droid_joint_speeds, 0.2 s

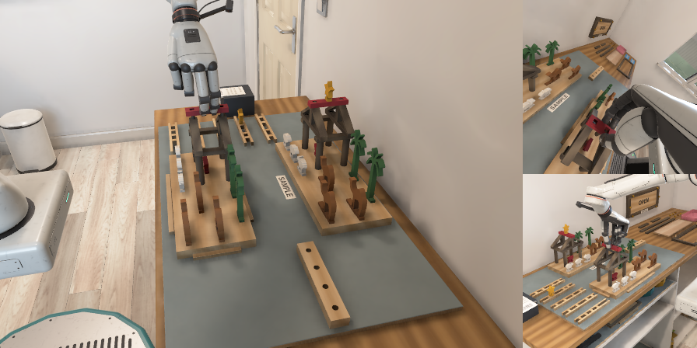R joints -33 18 92 -66 110 91, 547 169 226, 0 1 -100, 3 -100 -1, 20, tips 21 45 177, 34 86 178, 9 85 178, -15 61 80, -31 60 73. Torso joints 501. Base. Camera 472 -778 630, 18 82 -54, 97 -22 -1

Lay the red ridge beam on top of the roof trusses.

[0.00, 0.01, 0.02, 0.02, -0.04, 0.03, 0.96, 0.000, 0.000, 0.000, 0.000, 0.000, 0.000, 0.000, 0.000, 0.000, 0.000, 0.000, 0.000, 0.000, 0.000, 0.000, 0.000, 0.000, 0.000, 0.00]
